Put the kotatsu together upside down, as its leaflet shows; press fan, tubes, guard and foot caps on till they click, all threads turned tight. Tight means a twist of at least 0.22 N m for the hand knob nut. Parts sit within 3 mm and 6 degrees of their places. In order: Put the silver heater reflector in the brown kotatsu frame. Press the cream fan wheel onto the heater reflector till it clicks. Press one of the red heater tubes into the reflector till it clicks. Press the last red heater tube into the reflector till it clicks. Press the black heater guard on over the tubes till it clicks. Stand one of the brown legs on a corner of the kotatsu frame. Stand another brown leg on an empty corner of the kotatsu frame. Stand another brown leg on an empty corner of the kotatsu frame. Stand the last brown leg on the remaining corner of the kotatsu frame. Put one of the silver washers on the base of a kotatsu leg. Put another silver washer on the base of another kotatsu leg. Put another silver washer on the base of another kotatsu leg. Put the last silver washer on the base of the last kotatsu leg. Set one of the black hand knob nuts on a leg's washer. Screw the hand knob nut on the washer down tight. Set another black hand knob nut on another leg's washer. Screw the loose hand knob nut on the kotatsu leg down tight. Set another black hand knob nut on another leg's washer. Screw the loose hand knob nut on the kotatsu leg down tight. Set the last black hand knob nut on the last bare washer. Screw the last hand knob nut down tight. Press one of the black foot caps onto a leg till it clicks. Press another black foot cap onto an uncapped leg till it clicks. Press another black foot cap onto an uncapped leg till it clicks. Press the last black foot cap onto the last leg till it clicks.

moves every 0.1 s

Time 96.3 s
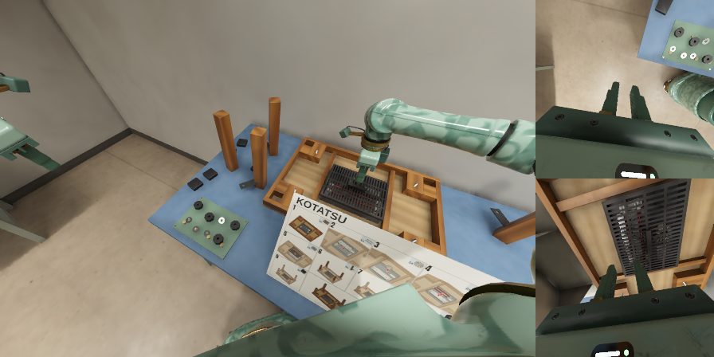C551 R578615339512599494549499587031e620550289 L378576317490598518586518453021e370537237 E485550

R467446467494500492500
R467446467494500492500
R467445467494500491500
R469447467494500491500
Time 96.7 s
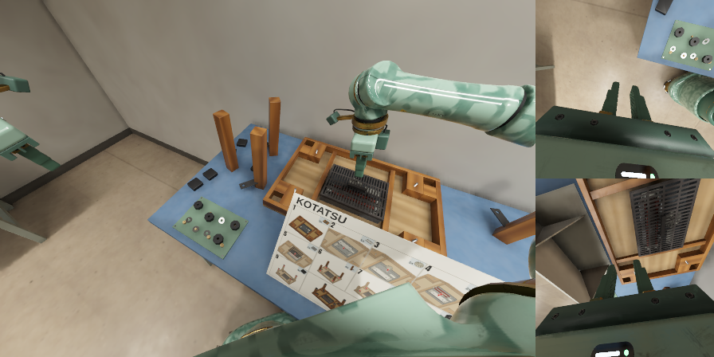C551 R565592326524596488549499587031e615540294 L378576317490598518586518453021e370537237 E485550

R470450469494500492500e476455517
R477461476495500494500e479458512
R486474484497500496500e484468505
R494488492e492484502
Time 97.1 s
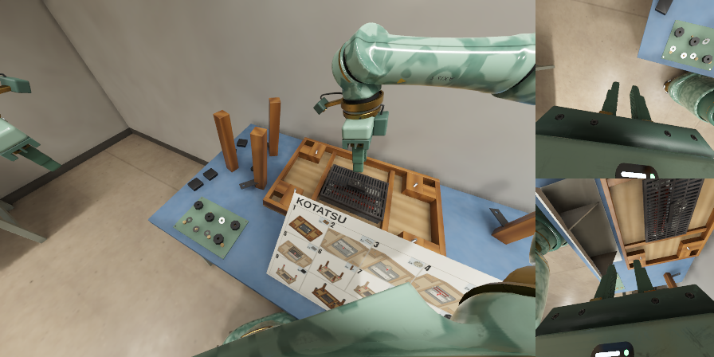C551 R557579318531594484549499587031e608525299 L378577317490598518586518453021e370537237 E485550

Re496494501
hold
hold
hold
B502502501
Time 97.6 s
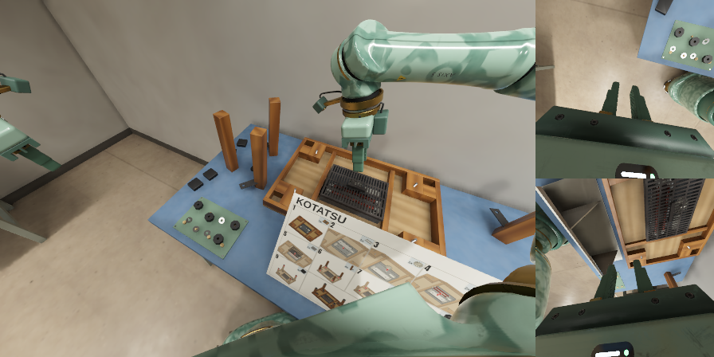C551 R556579317531594483549499587031e607524299 L378577317490598518586518453021e370537237 E485550

B505504502
B508507504
B511510506
R499499500 B514513507
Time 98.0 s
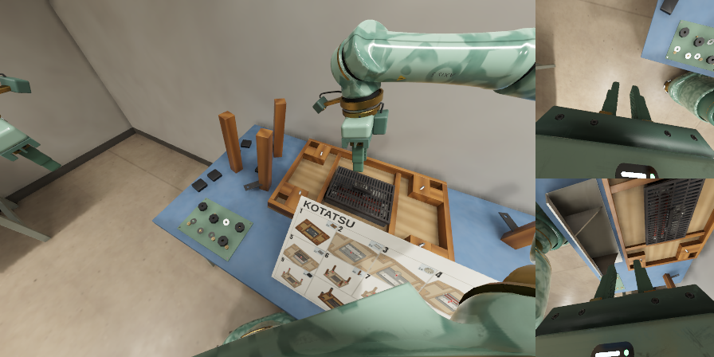C551 R556579317531594483549500587031e608524298 L378577317490598518586518453021e371537237 E485550

B517516508
B520518509
B523520511
B524521512
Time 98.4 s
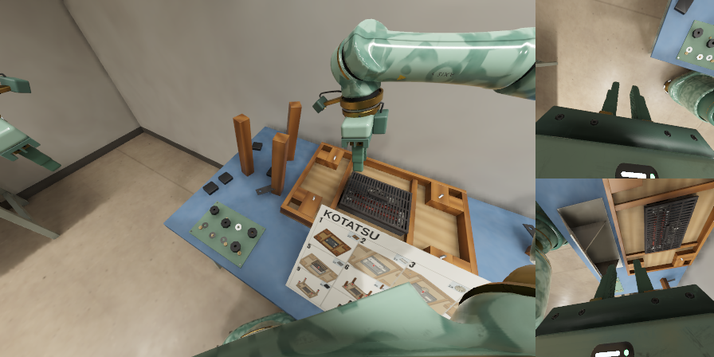C551 R556578317531594483549500587031e608524298 L378577317490598518586518453021e372537237 E485550

B525523512
B526524513
B527525513
B527525513
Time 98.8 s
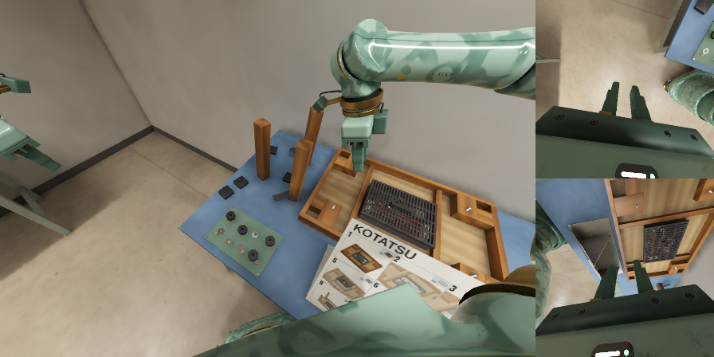C551 R556578317531594483549500587031e609524298 L378577317490598518586518453021e372537236 E485550

B526524513
B525523512
B524522511
B523521511
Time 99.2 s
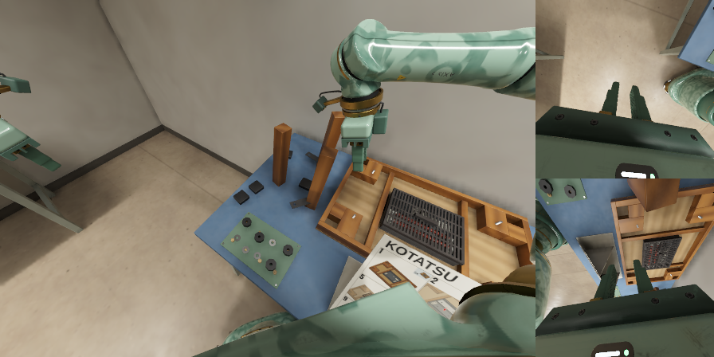C551 R556578317531594483549500587031e608523298 L378577317490598518586518453021e372537237 E485550

B521519511
B519516509
B516513507
B512511506
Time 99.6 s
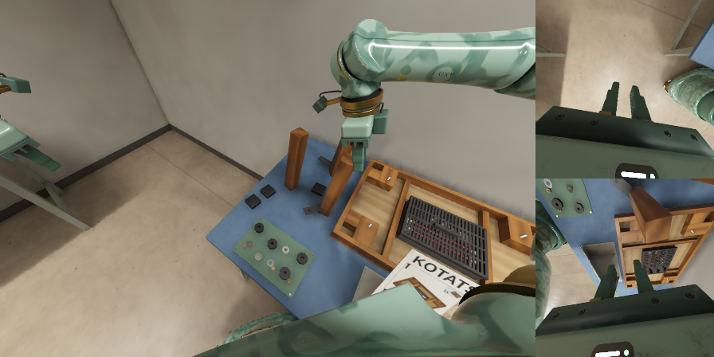C551 R556578317531594483549500587031e608523298 L378577317490598518586518453021e371537237 E485550

B509509505
B506505503
hold
hold
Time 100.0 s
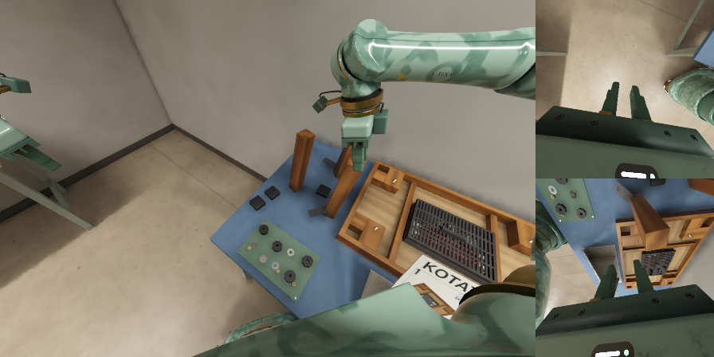C551 R556578317531594483549499587031e607523299 L378577317490598518586518453021e371537237 E485550

hold
hold
hold
hold
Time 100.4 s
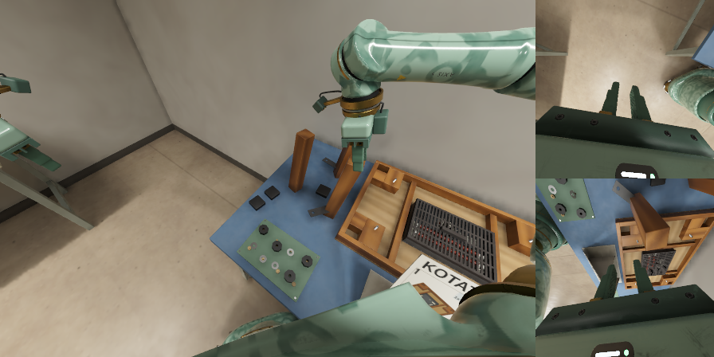C551 R556578317531594483549500587031e607524299 L378577317490598518586518453021e370537237 E485550

hold
hold
hold
R504502510499500498511
R508504522498501497534e491496505
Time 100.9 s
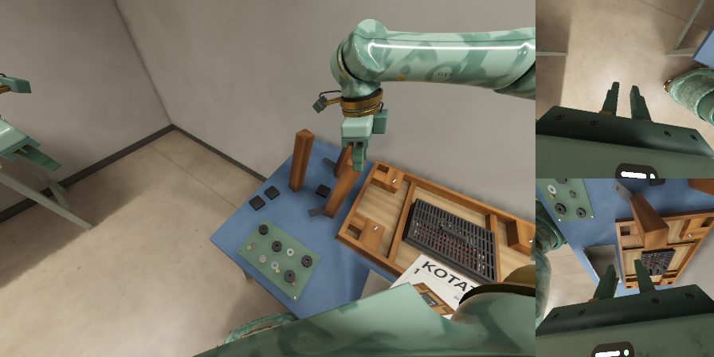C551 R557579319532593483549499587042e606524300 L378577317490598518586518453021e370537237 E485550

R509508536497501495500
R507511542496500494506
R505514533497499495500
R503515519499500497500
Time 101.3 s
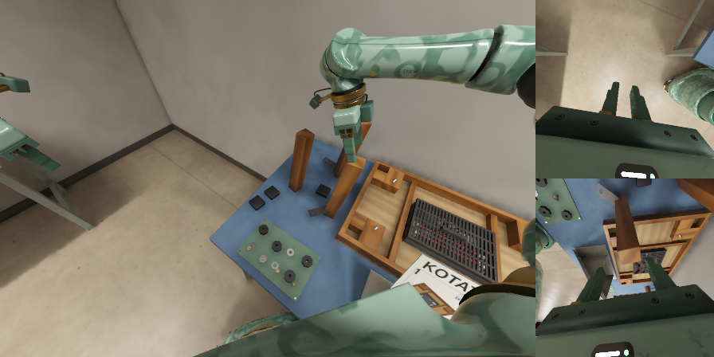C551 R560583333538590477550501587071e599524305 L378576317490598518586518453021e370537237 E485550

R502510507
hold
R500500500501499500500
hold
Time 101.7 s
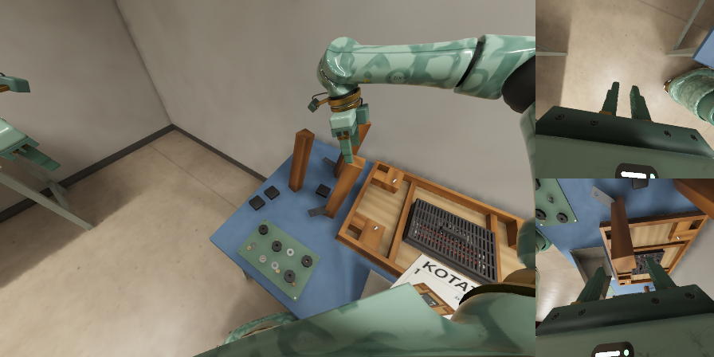C551 R560586335539589477550500587071e597526306 L378576317490598518586518453021e370537237 E485550

hold
hold
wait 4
R503507498
R506515497
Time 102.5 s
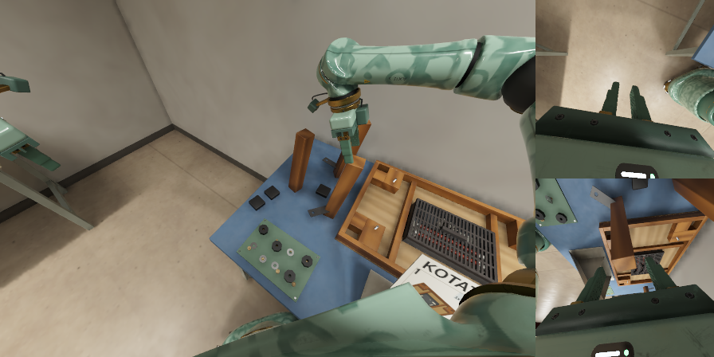C551 R561587335539589478549500587071e598527306 L378576317490598518586518453021e370537237 E485550

R509523495
R510527494
R511527493
R511523494500500499500
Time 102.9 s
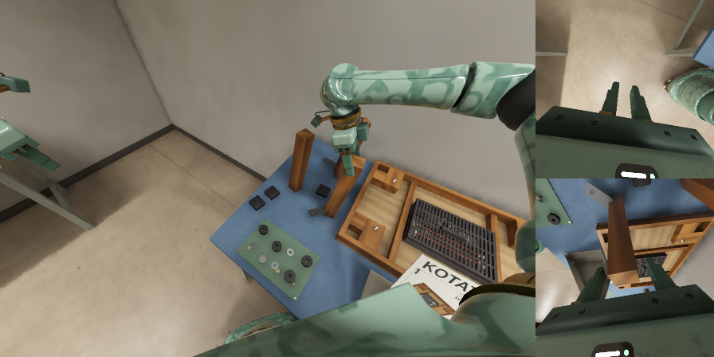C551 R565597333539589478549500587071e602533305 L378576317490598518586518453021e370537237 E485550

R509518494
R506514495500500500500
R503507498
R502502499
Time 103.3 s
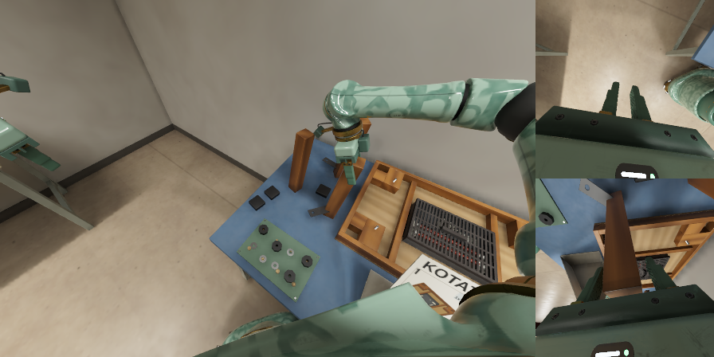C551 R567603331540589477549500587071e604537304 L378576317490598518586518453021e370537237 E485550

hold
hold
R500500500500500500460
R500500500500500500460
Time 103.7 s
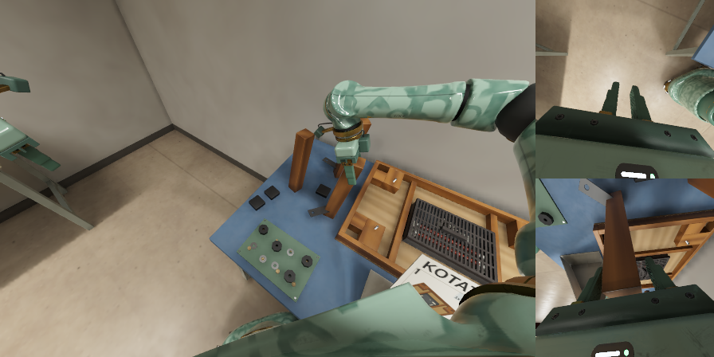C551 R567603331540589477549500587056e604537303 L378576317490598518586518453021e370537237 E485550

R500500499500500500460
R500499499500500500490
R500499499500500500490
R500499500500500500490
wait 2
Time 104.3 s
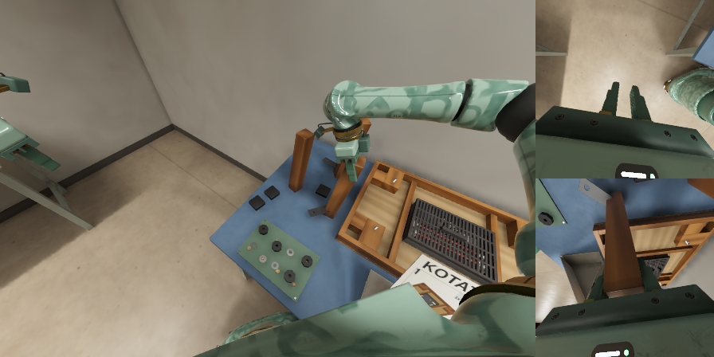C551 R567603331540589478549500587044e604537303 L378576317490598518586518453021e370537237 E485550

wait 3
R500492499
R500483499
R499468500
R500457501
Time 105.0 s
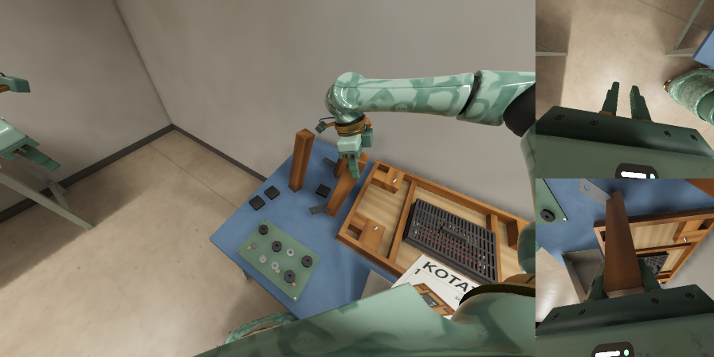C551 R567597331540589477549500587044e604533303 L378576317490598518586518453021e370537237 E485550

R507453506500495500500
R517457513500490501500e505474490
R534473525501481501500e513488488
R548488536501473500500e519504487
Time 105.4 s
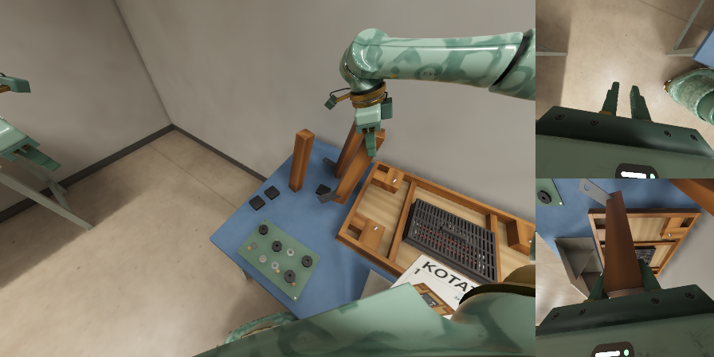C551 R575581337542589483536501593044e607524299 L378577317490598518586518453021e371537237 E485550

R556498542501468500500e522520487 Le500500500
R558499546501466500500
R560498546501465500500
R559498544501466499500
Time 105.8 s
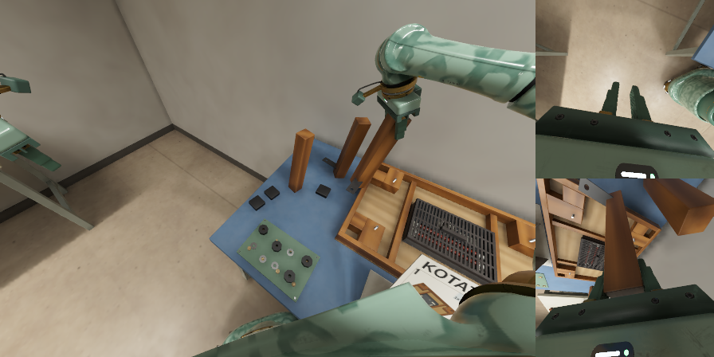C551 R597581355544590504491501600044e615534294 L378577317490598518586518453021e370537237 E485550

R559498544501465499500
R559498545501465499500
R557498544501465500500
R555498543502466500500
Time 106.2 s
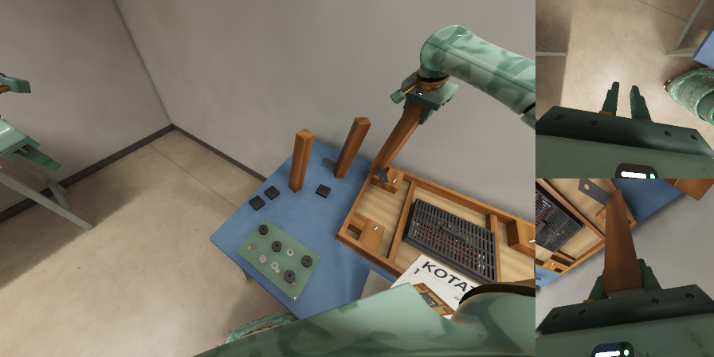C551 R622581374537590524445501583044e619540290 L378577317490598518586518453021e370537237 E485550

R545499536502472499500
R535503527502478499500
R519512515501487500500
R508520505
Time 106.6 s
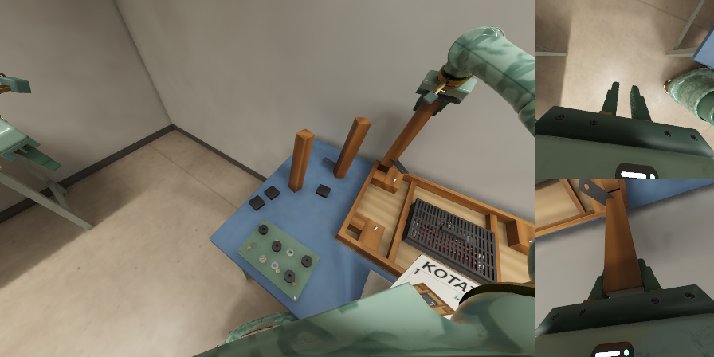C551 R637584385528589535422500562044e616542293 L378577317490598518586518453021e370537237 E485550

R502514501
R500505499
R499499499500499500500
hold
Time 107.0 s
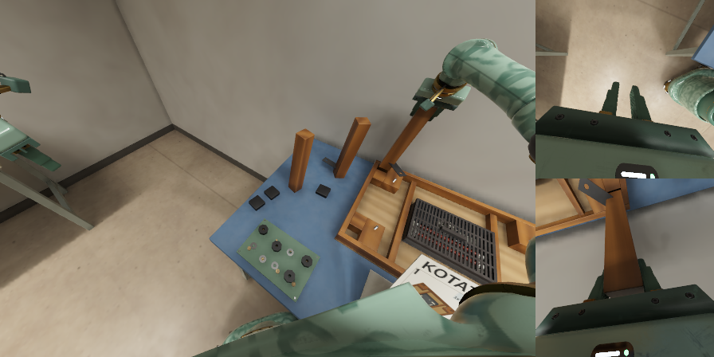C551 R637588386528589536421500562044e616543294 L378577317490598518586518453021e370537237 E485550

hold
hold
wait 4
R498500499
R497503499499501500500
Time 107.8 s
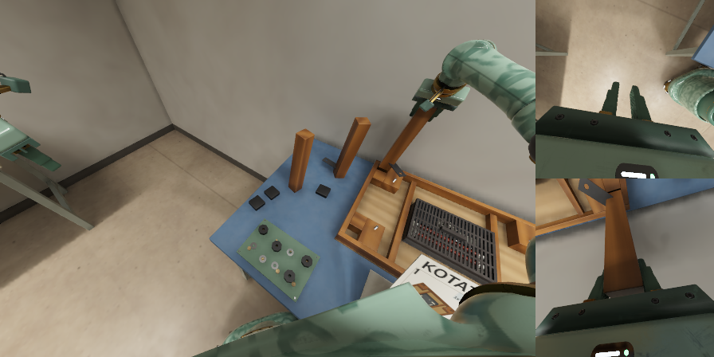C551 R637589386528589536421500561044e616543294 L378577317490598518586518453021e370537237 E485550

R498506499
R499507500
R499506499
R499505499
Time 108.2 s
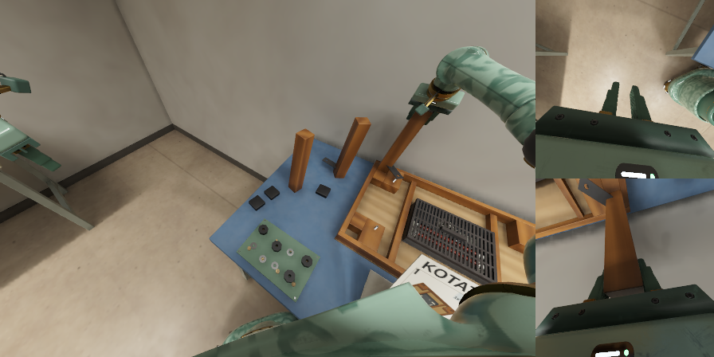C551 R636592386528589535421501562044e615545294 L378577317490598518586518453021e370537237 E485550

hold
R500502499
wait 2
R501497499
R501493499
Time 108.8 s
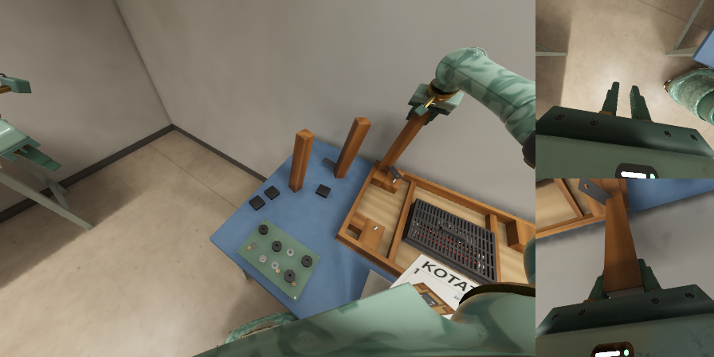C551 R636592386528589535421501562044e615545294 L378577317490598518586518453021e370537237 E485550

R500490499
R499490499
hold
hold
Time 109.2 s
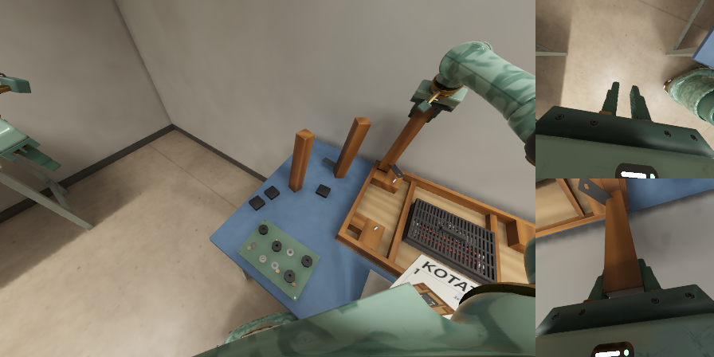C551 R636589386528589535421501562044e615544294 L378577317490598518586518453021e370537237 E485550

hold
hold
hold
R500497499
hold
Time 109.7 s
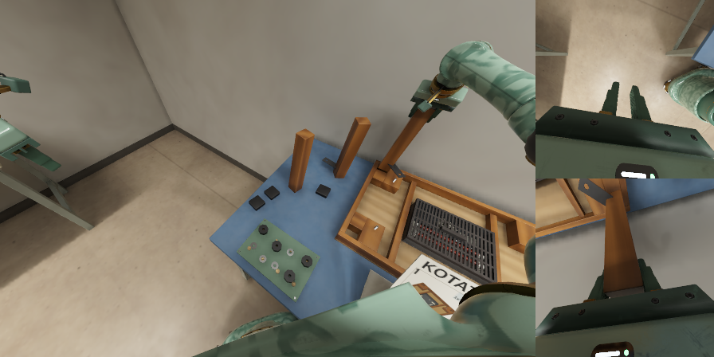C551 R636589386528589535421501562044e615544294 L378577317490598518586518453021e370537237 E485550

hold
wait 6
R501500500
R502503502
R502506502
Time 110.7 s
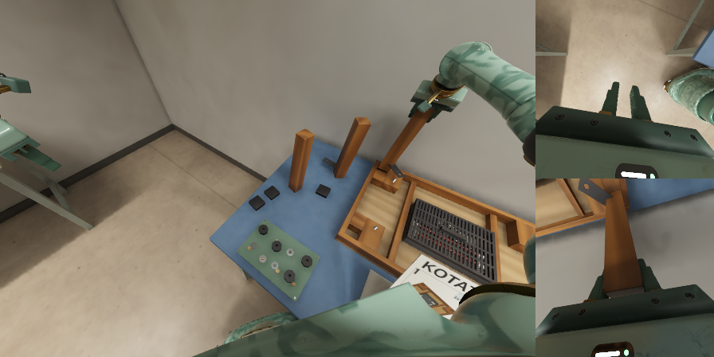C551 R637590386528589535421501562044e614544295 L378577317490598518586518453021e370537237 E485550

R502507501
R501507500
R500505499
R500503499
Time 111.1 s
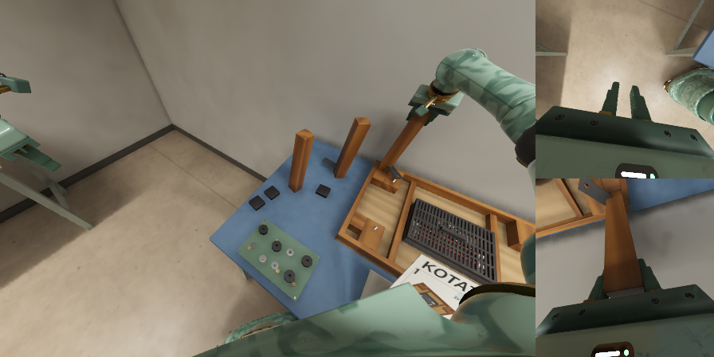C551 R637593387528590535421500562044e614545295 L378577317490598518586518453021e370537237 E485550

hold
hold
hold
R500502499
R500506499
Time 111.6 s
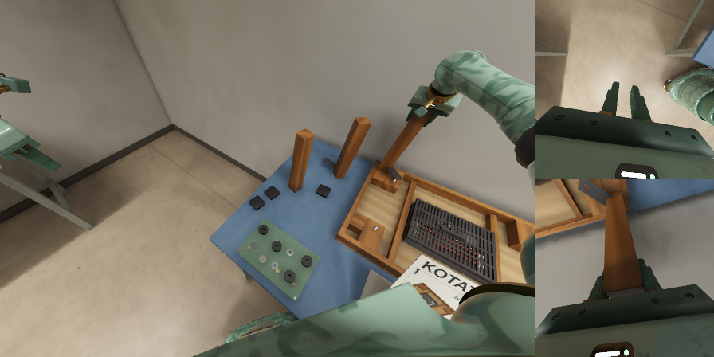C551 R637595387528589535421500562044e614546295 L378577317490598518586518453021e370537237 E485550

R500512499
R500514499500501499504
R500513500
R500509500
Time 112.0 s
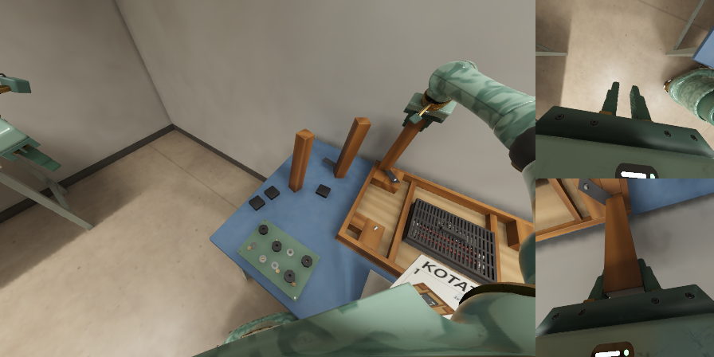C551 R637600387528589535421501562044e613548296 L378577317490598518586518453021e370537237 E485550

R500506499
hold
hold
hold
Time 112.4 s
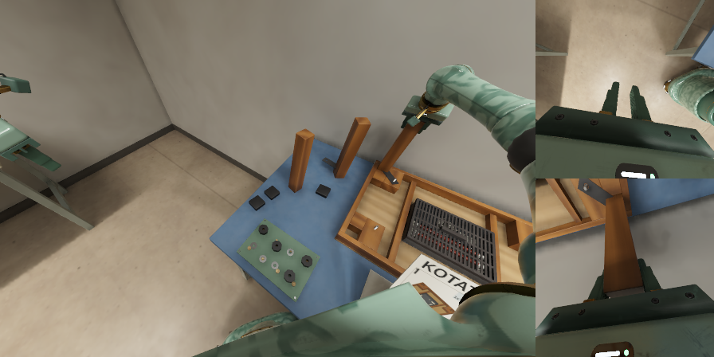C551 R637602387528589535421501562044e614548295 L378577317490598518586518453021e370537237 E485550

R501501500499500500518
hold
hold
hold
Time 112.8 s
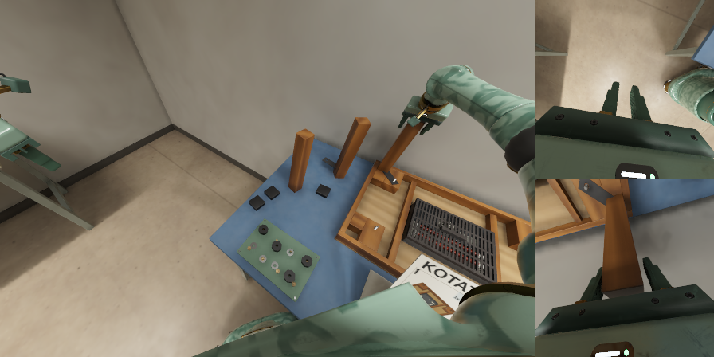C551 R637602387528590534421501562062e613549296 L378577317490598518586518453021e370537237 E485550

hold
hold
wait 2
R499495498
R497490495e507492494
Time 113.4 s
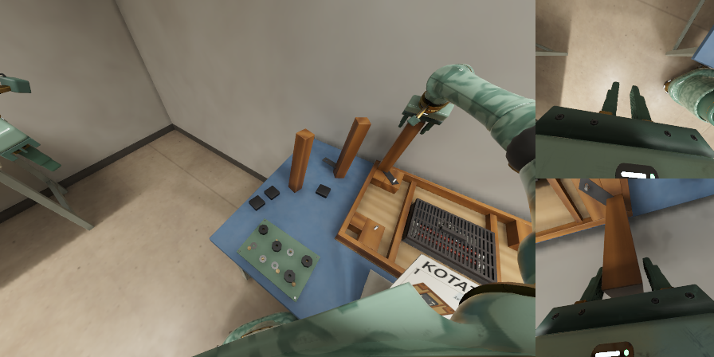C551 R637601386528590534421501562062e613548296 L378577317490598518586518453021e370537237 E485550

R494481491501500500500
R491473489
R491464488
R492457490
